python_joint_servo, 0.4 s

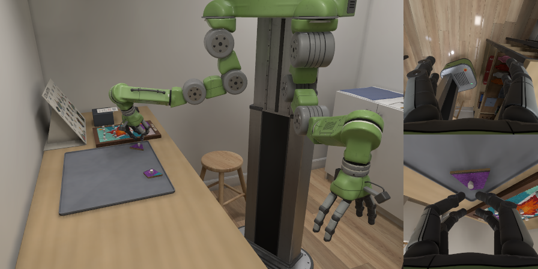R joints 40 -22 87 32 29 -139 77, 291 -502 62, -41 -15 -90, 35 -94 0, 18, tips 18 -17 146, 18 17 146, -18 17 147, -18 -16 146. L joints 46 -31 85 57 123 145 -125, 336 464 97, 0 0 -100, 93 -36 0, 126, tips 18 74 147, 18 -74 147, -18 -74 147, -18 74 147. Torso joints 699. Base. Camera 1050 674 601, -66 -66 -37, -71 71 -1
right.servo_j([0.705, -0.389, 1.512, 0.562, 0.515, -2.425, 1.341])
right.gripper.move(0.018)
right.move_thumb(0.018, -0.017, 0.146)
right.move_index(0.018, 0.017, 0.146)
right.move_middle(-0.018, 0.017, 0.147)
right.move_ring(-0.018, -0.016, 0.146)
left.servo_j([0.810, -0.536, 1.481, 0.998, 2.140, 2.525, -2.177])
left.gripper.move(0.126)
left.move_thumb(0.018, 0.074, 0.147)
left.move_index(0.018, -0.074, 0.147)
left.move_middle(-0.018, -0.074, 0.147)
left.move_ring(-0.018, 0.074, 0.147)
torso.move(0.699)
base.move(0.000, 0.000, 0.000)

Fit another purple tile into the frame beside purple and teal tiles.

right.servo_j([0.707, -0.370, 1.446, 0.571, 0.471, -2.358, 1.308])
right.gripper.move(0.017)
right.move_thumb(0.018, -0.016, 0.147)
right.move_index(0.018, 0.016, 0.146)
right.move_middle(-0.018, 0.015, 0.147)
